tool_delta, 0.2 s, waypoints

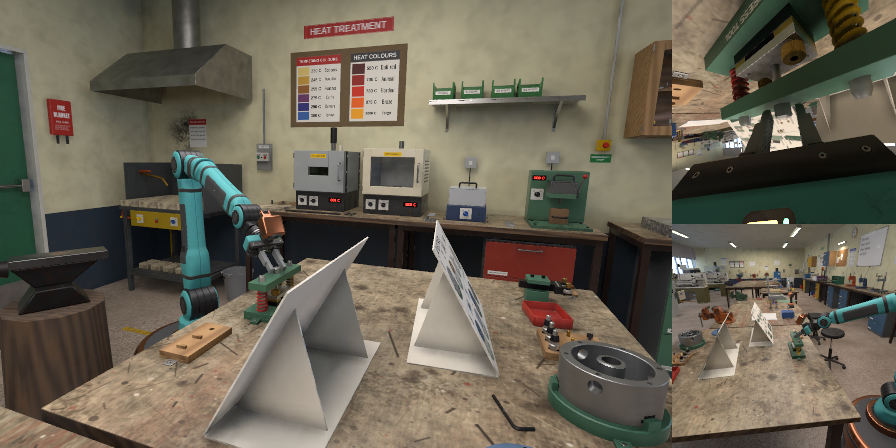R -171 320 1101, 52 57 -63, 77 1 64, 32. Base. Camera 445, 0 17 99, 100 -2 0

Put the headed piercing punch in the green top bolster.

R489501480500500500500 B500500500
